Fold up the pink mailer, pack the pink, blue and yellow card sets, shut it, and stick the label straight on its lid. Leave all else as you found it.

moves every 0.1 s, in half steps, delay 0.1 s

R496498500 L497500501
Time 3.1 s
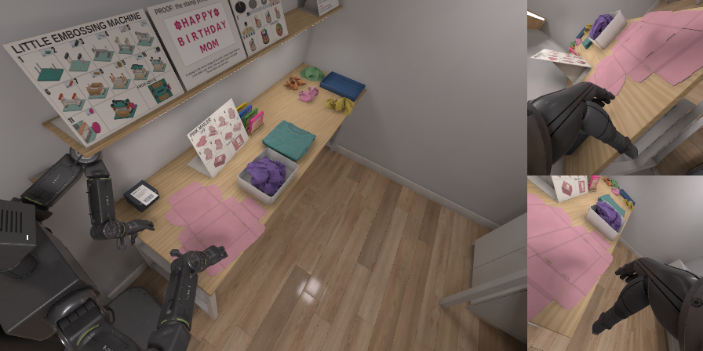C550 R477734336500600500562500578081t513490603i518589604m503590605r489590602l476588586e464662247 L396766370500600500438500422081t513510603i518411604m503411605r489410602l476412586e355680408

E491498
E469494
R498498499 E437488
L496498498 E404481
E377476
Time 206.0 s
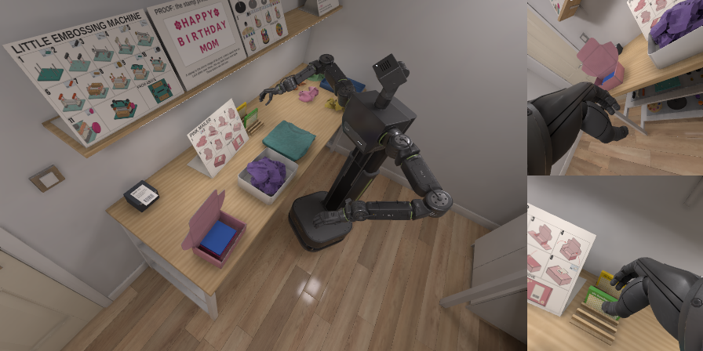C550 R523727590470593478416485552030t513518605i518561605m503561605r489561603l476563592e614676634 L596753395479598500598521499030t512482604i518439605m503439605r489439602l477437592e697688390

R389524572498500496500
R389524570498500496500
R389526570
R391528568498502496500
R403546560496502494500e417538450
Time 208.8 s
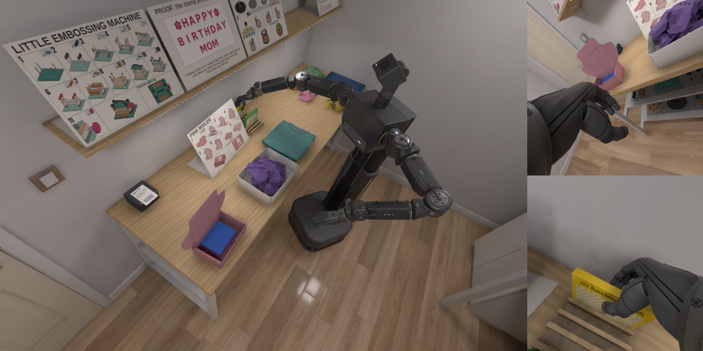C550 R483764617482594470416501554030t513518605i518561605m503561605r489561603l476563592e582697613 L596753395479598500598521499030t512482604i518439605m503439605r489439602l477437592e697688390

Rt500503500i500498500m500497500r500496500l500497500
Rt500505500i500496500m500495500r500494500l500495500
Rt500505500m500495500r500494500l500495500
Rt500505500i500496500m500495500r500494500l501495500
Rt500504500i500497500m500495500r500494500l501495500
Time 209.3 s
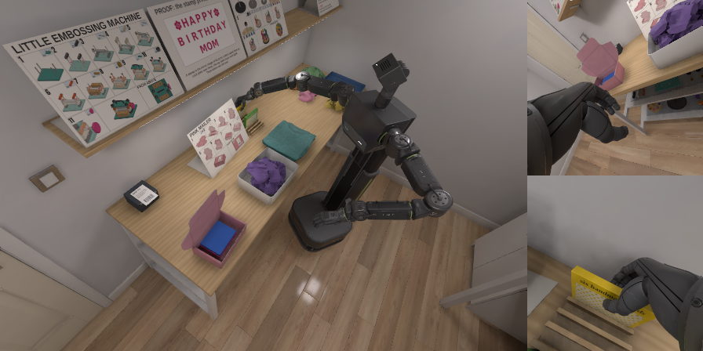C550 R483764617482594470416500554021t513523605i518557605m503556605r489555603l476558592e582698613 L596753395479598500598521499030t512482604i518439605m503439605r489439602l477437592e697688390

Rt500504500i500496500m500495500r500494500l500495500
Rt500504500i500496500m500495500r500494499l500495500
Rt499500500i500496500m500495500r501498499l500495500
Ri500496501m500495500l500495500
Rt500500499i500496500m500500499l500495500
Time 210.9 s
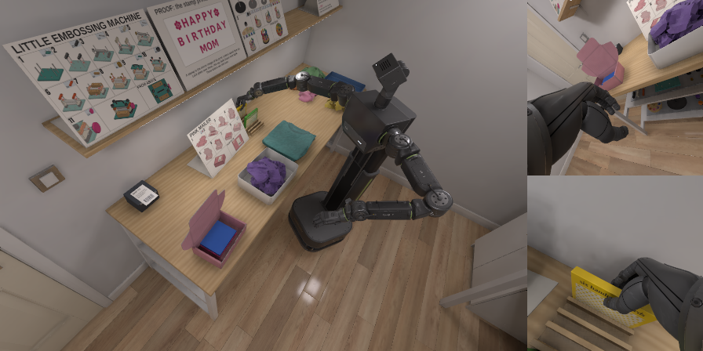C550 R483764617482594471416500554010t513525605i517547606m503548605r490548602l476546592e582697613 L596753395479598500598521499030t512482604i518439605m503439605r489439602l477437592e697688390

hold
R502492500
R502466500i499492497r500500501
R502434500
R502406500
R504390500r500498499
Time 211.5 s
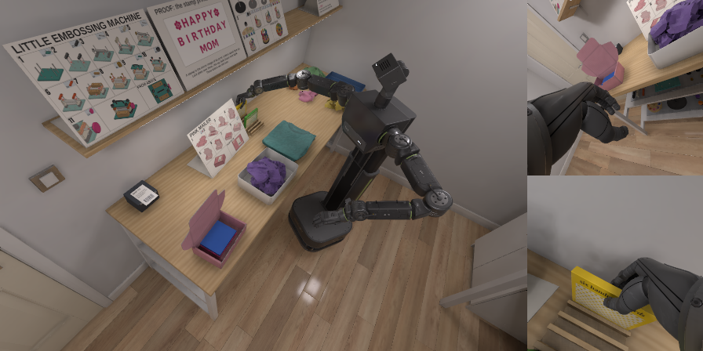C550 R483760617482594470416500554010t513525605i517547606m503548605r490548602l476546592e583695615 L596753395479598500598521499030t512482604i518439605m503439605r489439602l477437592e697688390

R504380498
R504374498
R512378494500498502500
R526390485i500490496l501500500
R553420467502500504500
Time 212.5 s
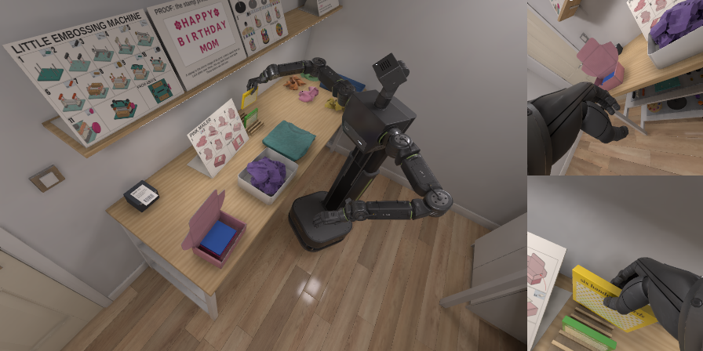C550 R502723606476594475416493554009t513525604i518547606m503548605r490547602l477545592e602680630 L596753395479598500598521499030t512482604i518439605m503439605r489439602l477437592e697688390

R615488426504498508500
R613490426504498508500
R602492422504494508500
R592492414502490506500
R574494402502484506500t499515495l499499500
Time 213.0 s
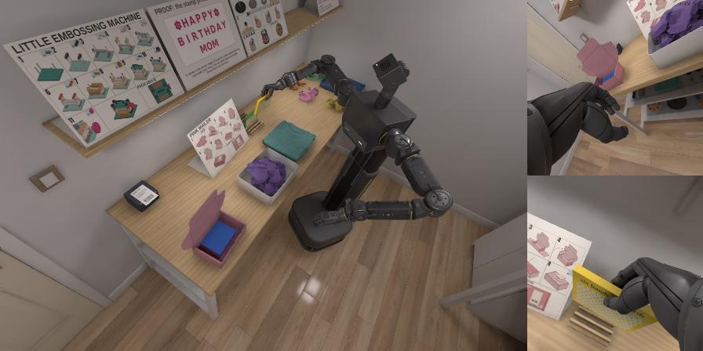C550 R525720590469593478416484552009t513525604i518547606m503548605r490547602l477545592e616677635 L596753395479598500598521499030t512482604i518439605m503439605r489439602l477437592e697688390

R556496393502480506500
R538498383500474506500
R525500375500470504500l501498499
R519498372500466504500
R517498370500466506500
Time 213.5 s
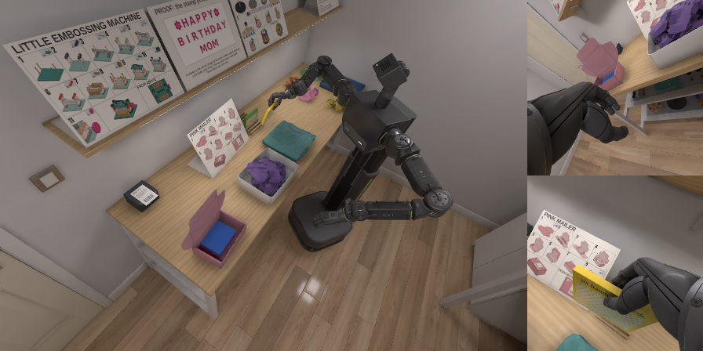C550 R534719568468591475410479539009t513525604i518547606m503548605r490547602l476545592e611678634 L596753395479598500598521499030t512482604i518439605m503439605r489439602l477437592e697688390

R515498372498466506500
R515498372498466506500
R513498372500466506500
R513498372500466508500e411528430
R513496372500466508500e414522424
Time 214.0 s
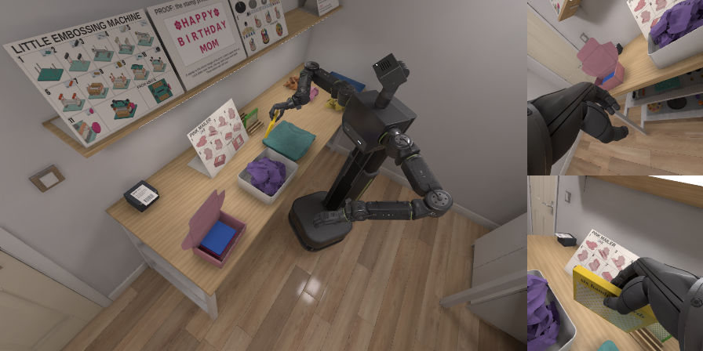C550 R537719537472590467404475513009t513525604i518547606m503547605r490547602l477545592e592685624 L596753395479598500598521499030t512482604i518439605m503439605r489439602l477437592e697688390

R513496372500466508500
R515496372500466506500
R515498372500466506500
R513496372498466506500
R513496372498466506500e446518405
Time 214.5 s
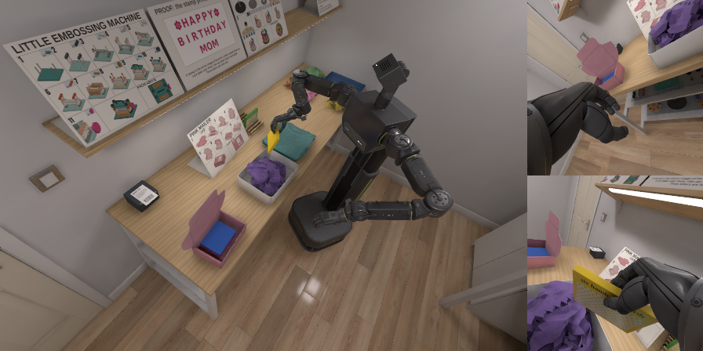C550 R540719508477589462405470489009t513525604i518547606m503547605r490547602l477545592e574690606 L596753395479598500598521499030t512482604i518439605m503439605r489439602l477437592e697688390

R513496372498466508500e452512405
R514496380500468508500e460510405
R510498416500478506500e473504435
R505498460498488502500e489504468
R502498492
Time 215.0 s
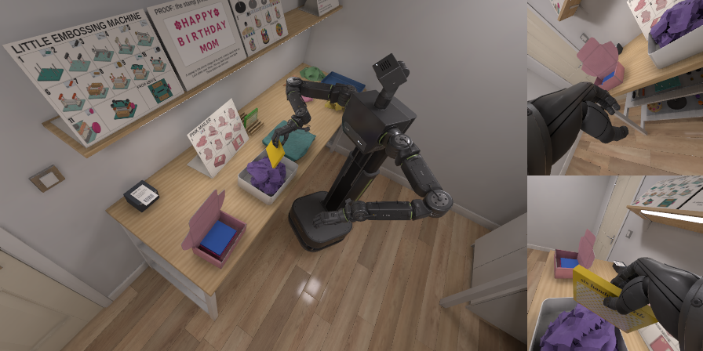C550 R542719483482589457411466468009t513525604i518547606m503547605r490547602l477545592e564693586 L596753395479598500598521499030t512482604i518439605m503439605r489439602l477437592e697688390

Rt498515496i499489496l501500500
hold
hold
hold
R500500504
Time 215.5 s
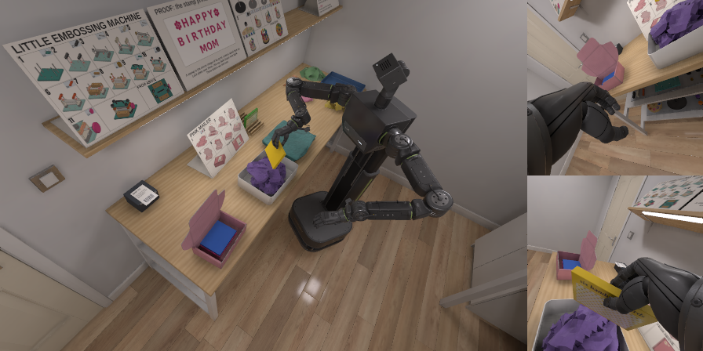C550 R542719483482588456412466468010t512525605i518546606m503547605r490547602l477545592e564693586 L596753395479598500598521499030t512482604i518439605m503439605r489439602l477437592e697687390

hold
hold
hold
hold
hold
B501502499
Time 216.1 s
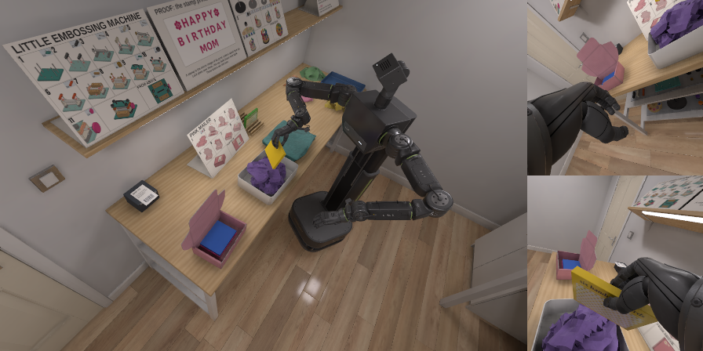C550 R542719483482588456412466468010t512525605i518546606m503547605r490547602l477545592e564693586 L596753395479598500598521499030t512482604i518439605m503439605r489439602l477437592e697687390

B502507496
B504512493
B506517491
B508521488
R502500498t500516495l499499500 B510526485
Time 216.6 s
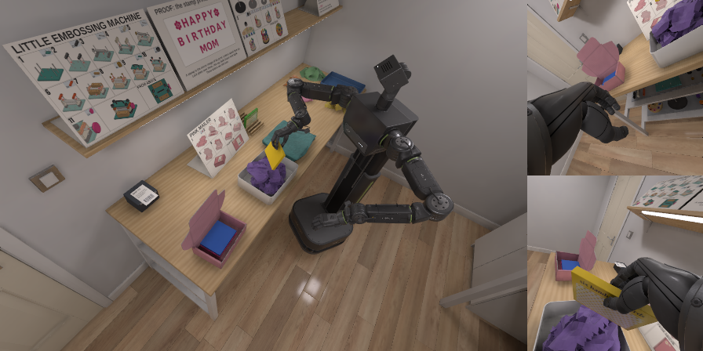C550 R542719480481588456411466470010t512525605i518546606m503547605r490547602l477545592e566693583 L594753391479598500598521497030t512482604i518439605m503439605r489439602l477437592e695687385

B512531483
B513535481
B514539478
Rl501498499 B516543476
B518546474
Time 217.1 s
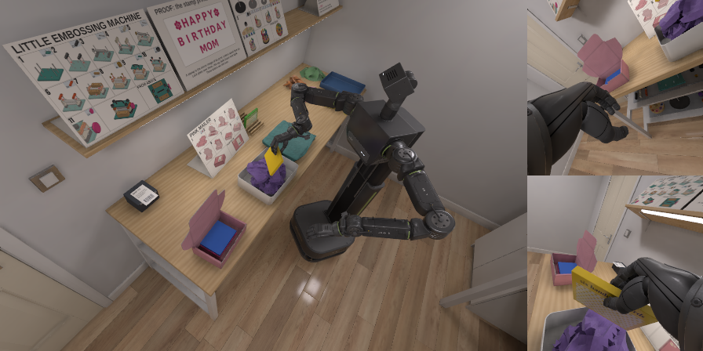C550 R540719471478588458409466476010t512525605i518546606m503547605r490547602l476545592e571693572 L586753379479598502597521491030t512482604i518439605m503439605r489439602l477437592e687687366

B520549472
B521553470
B522556468
B523559467
B524561466
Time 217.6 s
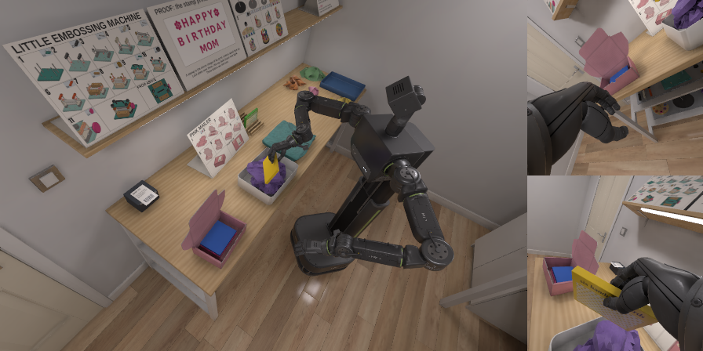C550 R536719455474588461407466487010t513525605i518547606m503547605r490547602l477545592e578693553 L571753358480598504596521479030t512482604i518439605m503439605r489439602l477437592e671687336

B524563464
B525564463
B526566463
B527567463
B527568462
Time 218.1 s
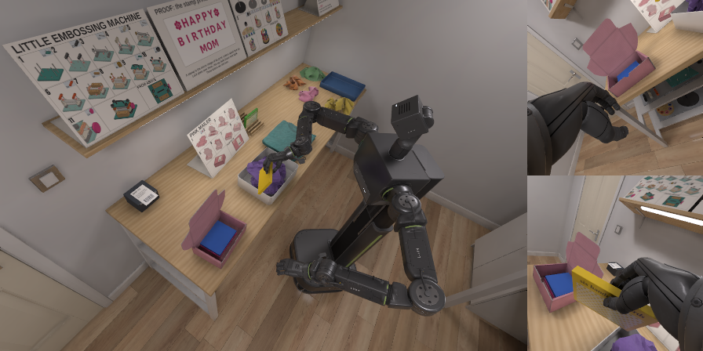C550 R529719437468588465406466500010t513525605i518547606m503547605r490547602l477545592e584693529 L550753336480598507592521466030t512482604i518439605m503439605r489439602l477437592e647687301

B527568461
B527568461
B527567462
B526566463
B525565463
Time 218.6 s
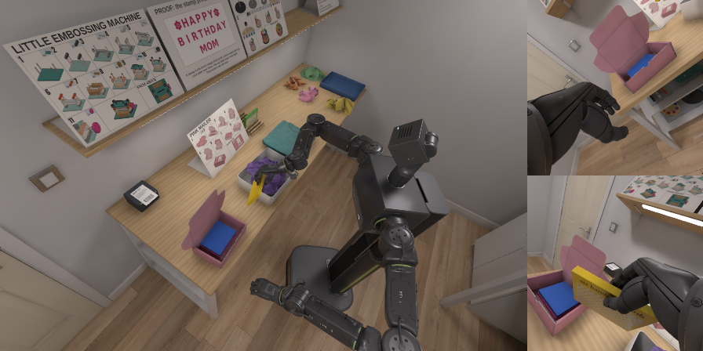C550 R520719421464588469407466512010t513525605i518547606m503547605r490547602l477545592e587693502 L528753318481598510587521455030t512482604i518439605m503439605r489439602l477437592e616687268

Rl501500500 B525564464
B525563465
B524561466
B523558467
B521555469
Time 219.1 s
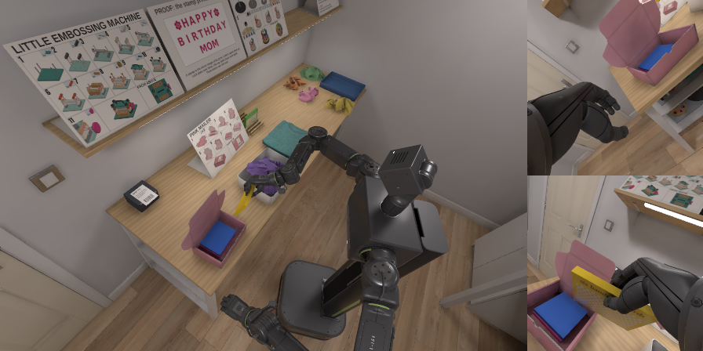C550 R507719404460588475409466525009t513525605i518546606m503547605r490547602l477546592e586693477 L500753301483598512579521443030t512482604i518439605m503439605r489439602l477437592e583687241

B520552470
B519549472
B518545474
B516542477
B514538479
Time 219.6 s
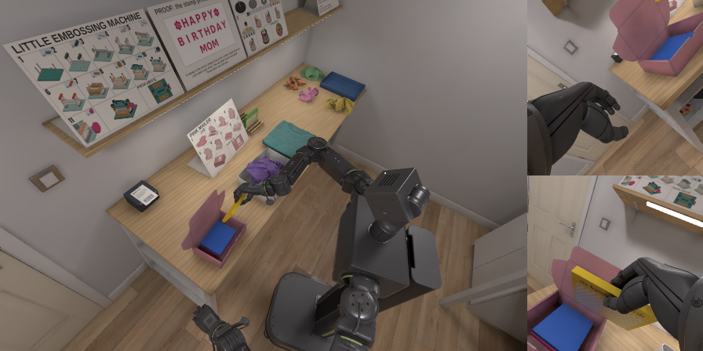C550 R498719394458588479412466534009t513525605i518546606m503547605r490547602l477546592e583693458 L481753293484598514573521435030t512482604i518439605m503439605r489439602l477437592e554687223

B512533481
B511529484
Rm501499500r500500501l500499500 B509525486
B508520489
B506515491
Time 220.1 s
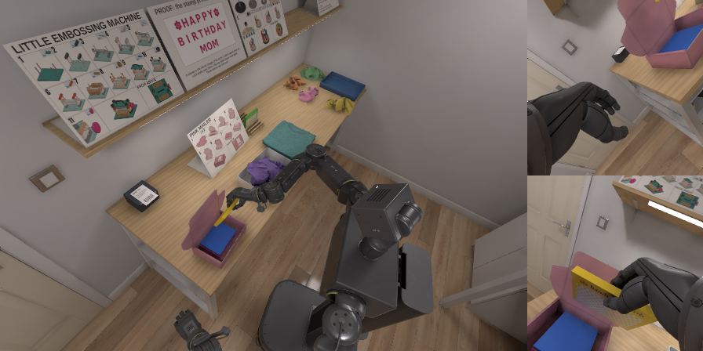C550 R490719388456588482415466540010t513525605i519547606m504548605r490547603l477546592e580693445 L466753288485598515568521430030t512482604i518439605m503439605r489439602l477437592e535687213

Rt500516494r500497499 B504510494
B502506497
hold
hold
hold
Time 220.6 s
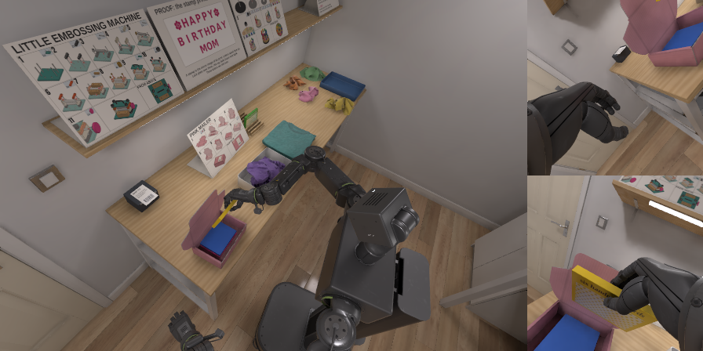C550 R489719386456588483416466542009t513525604i519547606m504548605r489547603l477546592e578693442 L462753287486598515567521429030t512482604i518439605m503439605r489439602l477437592e529687210

hold
hold
R491536492505498507500
R480574484508498512500
R471602479511496518500
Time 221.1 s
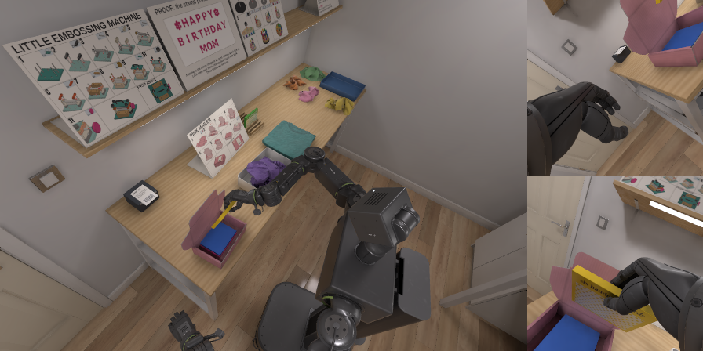C550 R488722386454587484416464541009t513525604i519547606m504548605r489547603l477546592e578694442 L463753287486598515567521429030t512482604i518439605m503439605r489439602l477437592e529687210

R468610476512496519500e480574468
R471614479512496522500e484576464
R474614481512498522500e489576462
R480608490511498521500e497574462
R486600498509498519500e503568464
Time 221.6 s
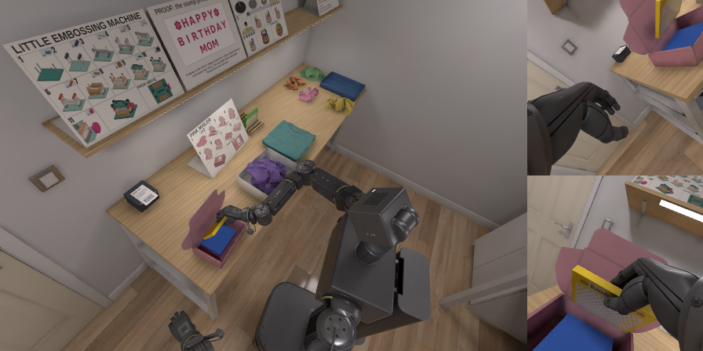C550 R480746382443581490421449535009t513525604i519547606m504548605r489547603l477546592e574710435 L463753287486598515567521429030t512482604i518439605m503439605r489439602l477437592e529687210

R492586503506500514500t500516495l501498499e504552472
R496568504t500512497i499492497
R500540503500500500500t500504499i499497499m500499500r500499500l500499500
R504518501498500496500t499500500i500501500m500501500r500501500l500501500
R508506500498500493500t500499500m500502500r500502500l500502500
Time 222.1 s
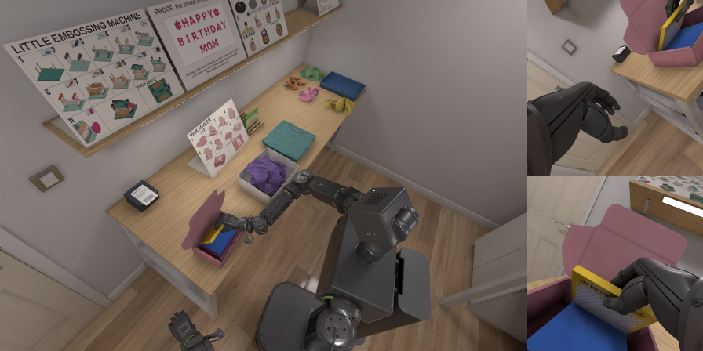C550 R478761382438578492425443533011t513524605i518547606m504547605r489546603l477545592e575720429 L463753287486598515567521429030t512482604i518439605m503439605r489439602l477437592e529687210

R511504497497502492500t500501500m500501500r500501500l500501500
R513506495497502489500t500500499m500501500r500501500l500502500
R513506495495502487500t500498499i500502500m500503500r500503500l500503500
R513508495495502487500t499493499i500511499m500510500r500510500l500511500
R513510495498502487500t499497500i500508499m500504500r500507500l500506500
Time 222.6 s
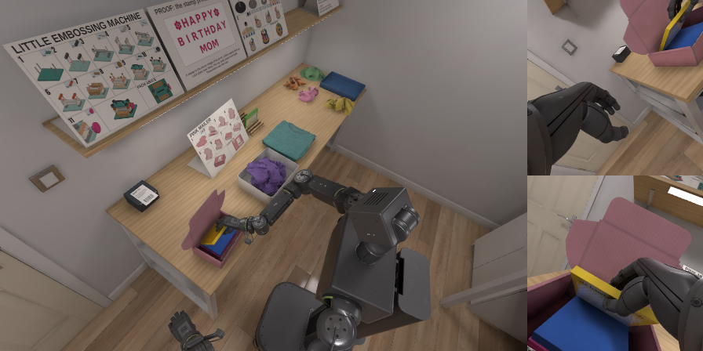C550 R480763381444582491421450535016t513522604i519549606m504551605r489550603l477549592e575720429 L463753287486598515567521429030t512482604i518439605m503439605r489439602l477437592e529687210

R513512495501504487500t500494500i499509499m500507500r500508500l500510500
R513512495502504486500t500496500i499504500r500505500l500507500
R510514495502504486500t500492500i499508500m500509500r500509500l500510500
R508514497502506486500t500498500i500503500m499504500r500504500l500505500
R508516497505506486500t500495500i500507500m499507500r500507499l500508500
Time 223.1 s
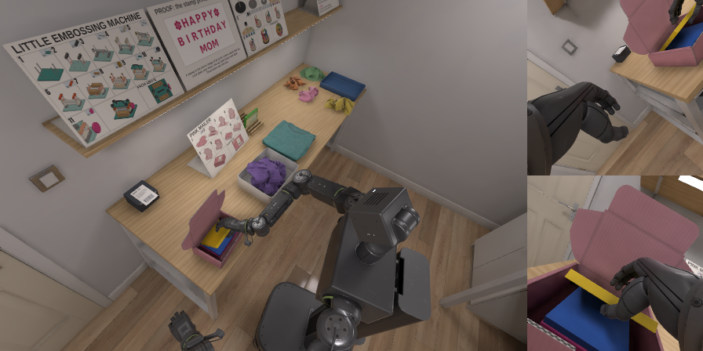C550 R482766380452587493417458537038t512512604i518562605m504562605r489562603l477563592e573719429 L463753287486598515567521429030t512482604i518439605m503439605r489439602l477437592e529687210

R508518497505506486500t500498500i500503500m500503500r500503499l500504500
R506520497505506486500t500491500i500508500m500508500r500508500l500508500e480496490
R506520497502506486500t500495500i500503500m500503500r500503500l500503500
R504520498504504484500t501491500i500507500m500507500r500507500l500504500
R504522498504504484500t501495500i500503500m500503500r500503500l500502499
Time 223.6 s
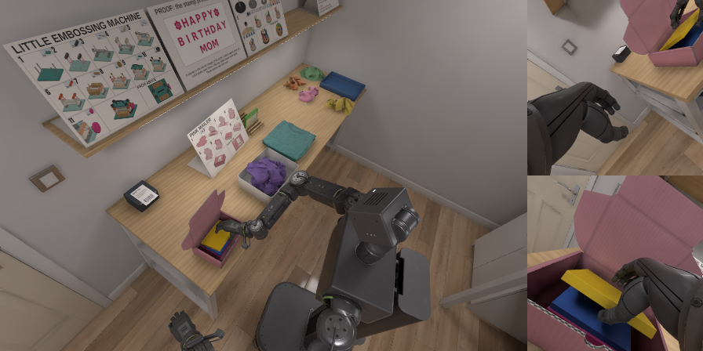C550 R483771379461592497415466540053t512504604i518570605m503569605r489570602l477572592e570719426 L463753287486598515567521429030t512482604i518439605m503439605r489439602l477437592e529687210

R503522500504504487500t501491500i500506500m500507500r500507500l500506498
R503524500502504489500t500494500m500504500r500504500l500504499
R503524500502504489500t500493499i500506500m500506500r500506500l500506498
R503524500501502487500t500501500l500503499
R503516500501502490500t500504500l500502499
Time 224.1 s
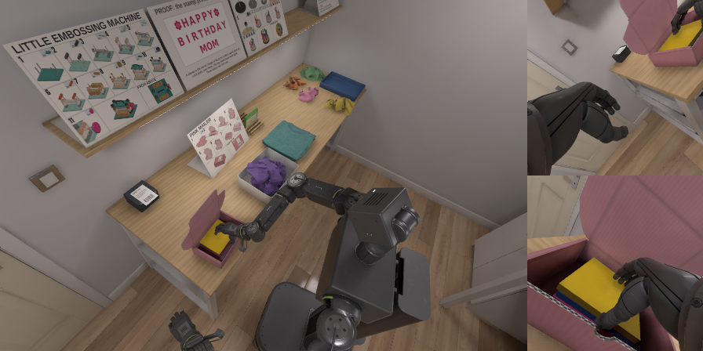C550 R484776379470595500413472541070t513494604i518577605m503577605r489577602l477579590e567720424 L463753287485598515567521429030t512482604i518439605m503439605r489439602l477437592e529687210

Rt500505501
hold
hold
hold
R504484501499500501500
R507464501497500503500
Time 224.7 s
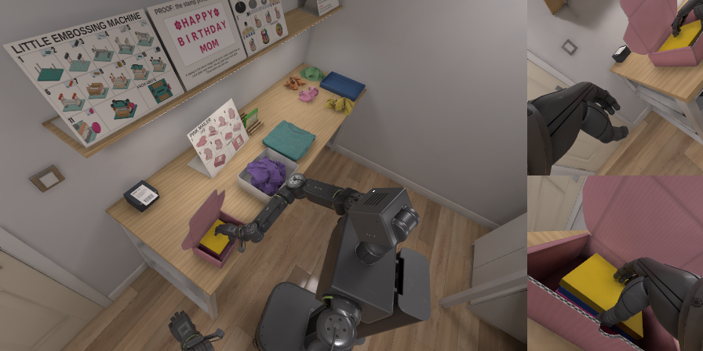C550 R484778379474597501412476542068t513498605i518579605m503579605r489580602l477579590e566720423 L463753287486598515567521429030t512482604i518439605m503439605r489439602l477437592e529687210

R507434501490498505500e507470525
R507414504485496508500t499502500i500497500m500497500r500497500l500497501e513460536
R510404512479494508500t499507500i500491500m500492500r500492500l500491501e523454546
R515404525476494508500t500511500i500487500m500488500r500488500l499488501e537458551
R524414544475494507500t500510500i500488500m500488500r500488500l499489500e556454560
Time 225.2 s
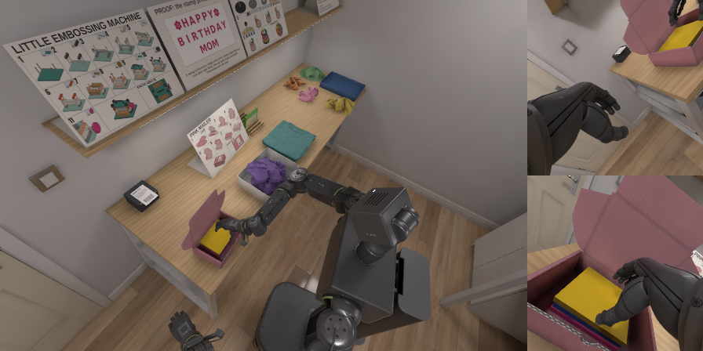C550 R485764379470595493413476542062t512501605i518576605m503576605r489576602l478574592e568715428 L463753287486598515567521429030t512482604i518439605m503439605r489439602l477437592e529687210

R531426558476494505500t500510500i500490500m500489500r500489500l499497500e568454559
R526452548483496504500t500509500i500495500m500495500r500495500l500497500e554464544
R517476526490498502500t500500499i500499500m500499500r500496500
R506492508t500504499i500496499m500497499
Rt500503500i500499500m500498500
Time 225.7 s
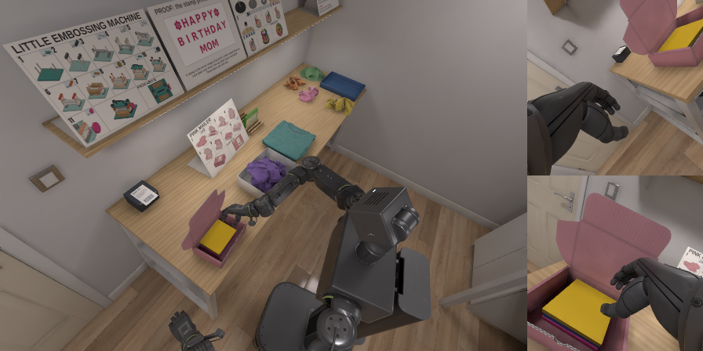C550 R489751387467592479412479543035t513515605i518562605m503562605r489563602l477564592e579706439 L463753287485598515567521429030t512482604i518439605m503439605r489439602l477437592e529687210

Rt500505500i500498500m500499500
R503498500t500501500i500501500
R503490500t500501500e499492499 L504488501e499490501
R503474500e499476499 L504472501e499474501
R503454500e499458499 L503454500e499458501
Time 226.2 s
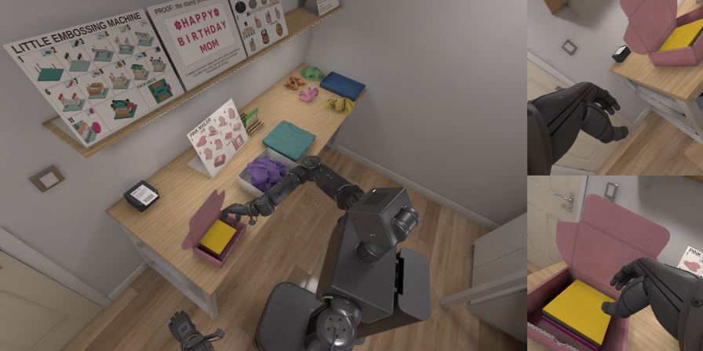C550 R489750387467592478412479543031t513518604i518561605m503561605r489561602l477563592e580706439 L463752287486598515567521429030t512482604i518439605m503439605r489439602l477437592e529687210

R503440500e499446501 L503440500e499448501
R501436501e499444501 L503436500e500448500
R501440501e499446501 L501440501e500448500
R501446501e500448500 L503446500e499450501
R503454500e500450500 L501452501e494450503
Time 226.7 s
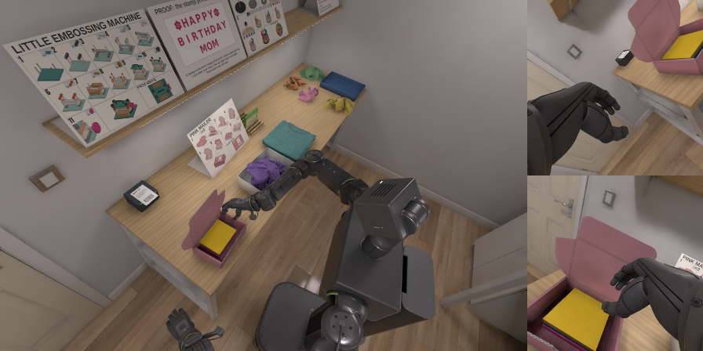C550 R489738387467592478412479543030t513518604i518561605m503561605r489561602l477563592e580695439 L463741287486598515567521429030t512482604i518439605m503439605r489439602l477437592e530677210

R503468500e500460497 L503466500e494458503
hold
L504494501
hold
hold
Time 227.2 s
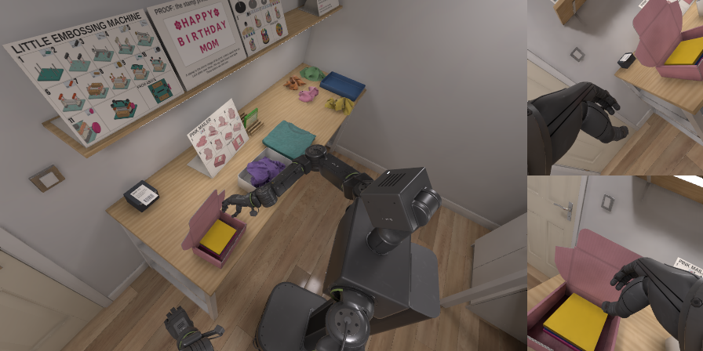C550 R489732387468592478412479543030t513518604i518561605m503561605r489561602l477563592e580688439 L463735287486598515567521429030t512482604i518439605m503439605r489439602l477437592e529669210

hold
R504496501 B502499496
B507496485
B513493474
B513492473
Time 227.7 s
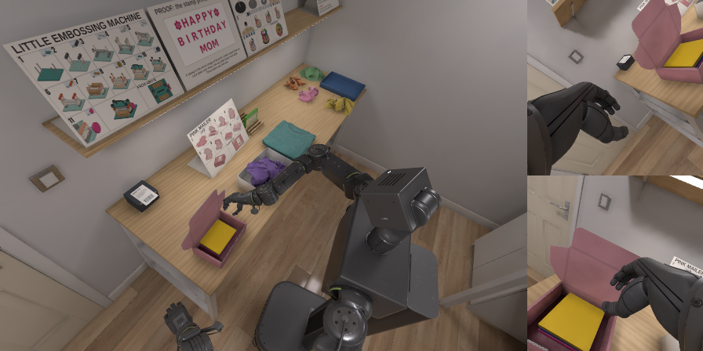C550 R490732392467592479413479545030t513518604i518561605m503561605r489561602l477563592e581688441 L461734292486598516565521427030t512482604i518439605m503439605r489439602l477437592e527669213

B508495484
hold
hold
hold
R501498496
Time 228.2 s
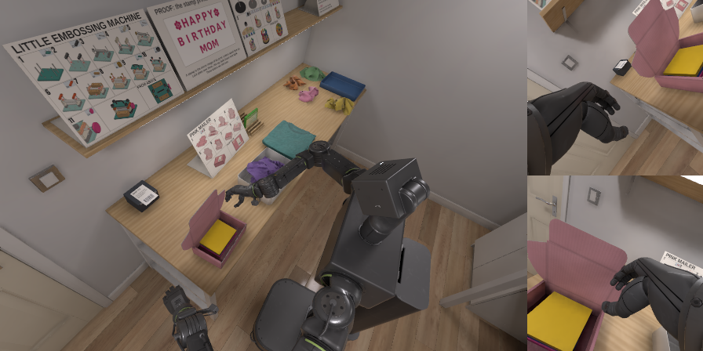C550 R491732400466592480415479549030t513518604i518561605m503561605r489561602l477563592e585688445 L458734301486598516562521425030t512482604i518439605m503439605r489439602l477437592e519669220

hold
hold
hold
hold
hold
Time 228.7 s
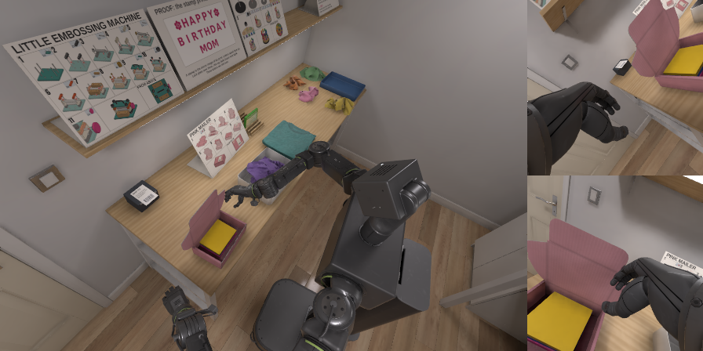C550 R490732400466592480415479549030t513518604i518561605m503561605r489561602l477563592e585688445 L457735302487598516562521424030t512482604i518439605m503439605r489439602l477437592e519669220

hold
hold
hold
E505500
E526501
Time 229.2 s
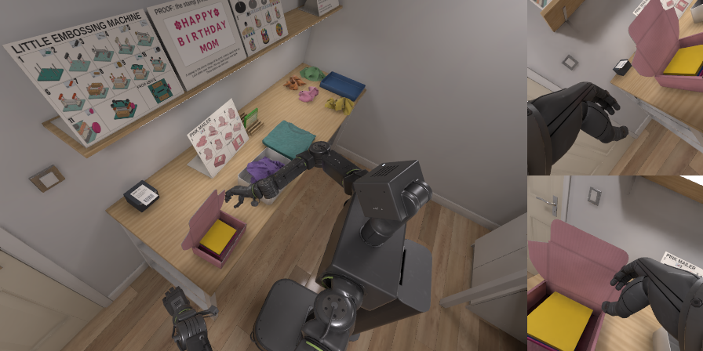C550 R491732400466592480415479549030t513518604i518561605m503561605r489561602l477563592e585688445 L457734301487598516562521425030t512482604i518439605m503439605r489439602l477437592e519669220

E556503
E582505
E590506
E575505
hold
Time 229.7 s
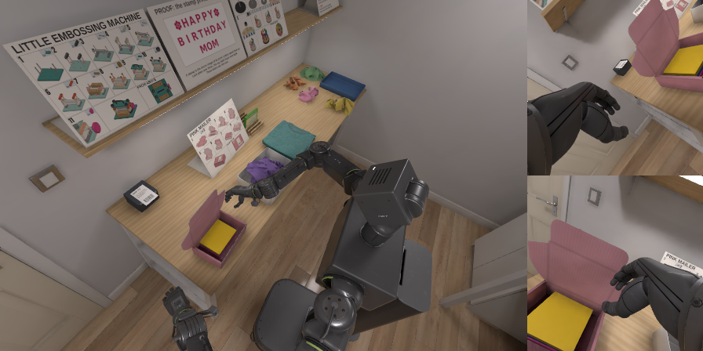C550 R491732400466592480415479549030t513518604i518561605m503561605r489561602l477563592e585688445 L458734301487598516562521425030t512482604i518439605m503439605r489439602l477437592e519669220

hold
hold
hold
hold
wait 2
R507498519495494494500 L506496544503492488500
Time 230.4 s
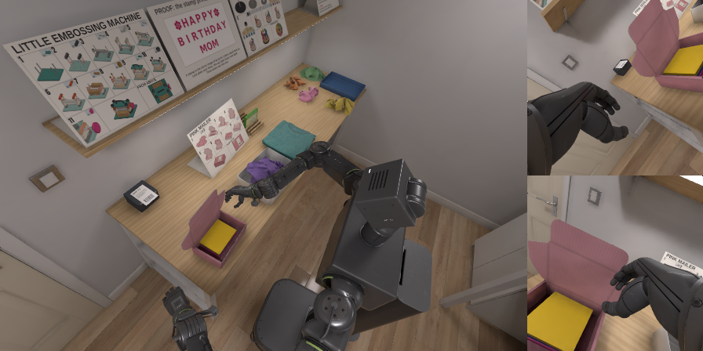C550 R491732400466592480415479549030t513518604i518561605m503561605r489561602l477563592e585688445 L457734301487598516562521425030t512482604i518439605m503439605r489439602l477437592e519669220

R513498536489488487500 L508492585507486472500
R515498550487484482500 L511490619510480462500
R516500557484482481500 L511490628510478460500
R516498557484482481500 L511490628510478460500
R515496555485482483500 L509490624512478461500
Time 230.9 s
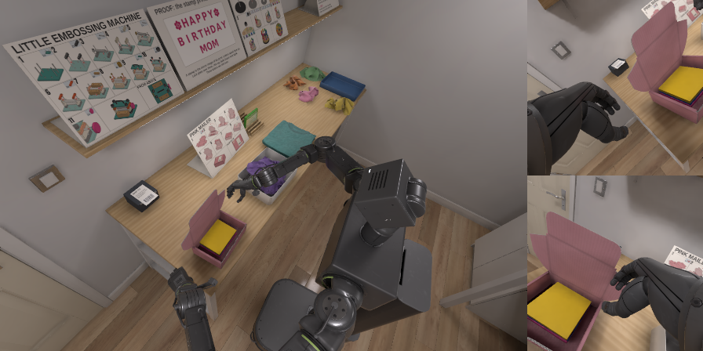C550 R493732408478593470409492541030t513518604i518561605m503561605r489561602l477563592e589683448 L459733321506598521574509433030t512482604i518439605m503439605r489439602l477437592e509673230

R509496556484486485500 L502490619514478464500e441516590
R496498557484490490500 L489494607516478468500
R469502564480500501500 L457500585521476474500
R444508569480512510500e472504492 L428508562527474483500
R434518561480518514500 L418518542527476491500
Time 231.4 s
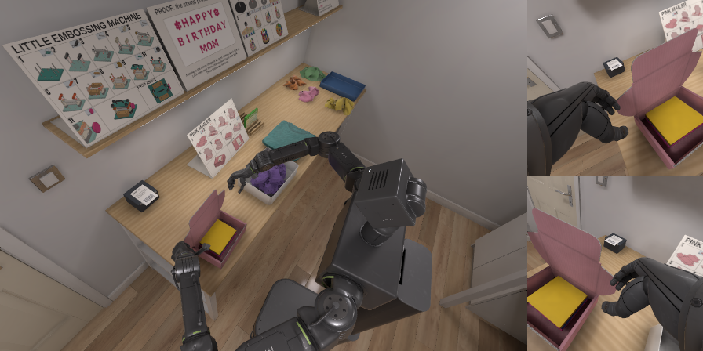C550 R493732419488590458406503534030t513518604i518561605m503561605r489561602l477563592e592677450 L458732343525591533584496446030t512482604i518439605m503439605r489439602l477437592e497677248

R438522546485518514500 L427522528523480498500
R460518524492512511500 L453516514516486501500
R482508509 L478508504
hold
hold
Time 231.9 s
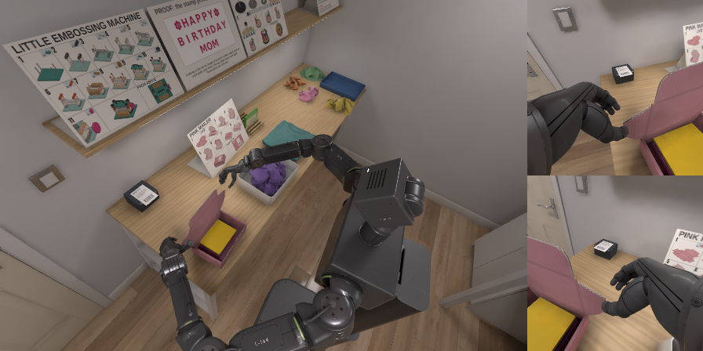C550 R481736428477584451410500543030t513518604i518561605m503561605r489561602l477563592e586681448 L444736351524584549590499457030t512482604i518439605m503439605r489439602l477437592e495682257

hold
hold
L502500499
hold
R502498495
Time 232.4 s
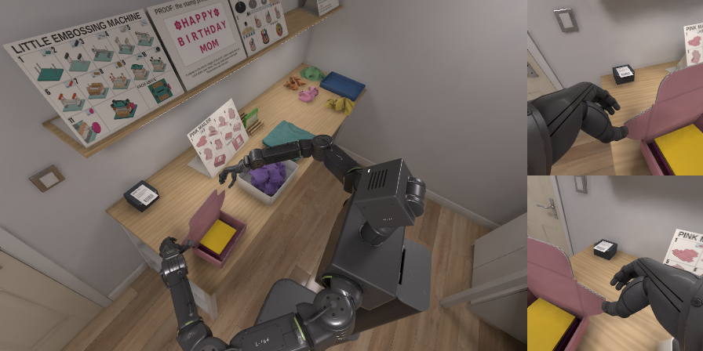C550 R481736428476584451410500543030t513518604i518561605m503561605r489561602l477563592e586681447 L444736351524584549590500457030t512482604i518439605m503439605r489439602l477437592e495683257

hold
hold
hold
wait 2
Le506524504
Le512542503
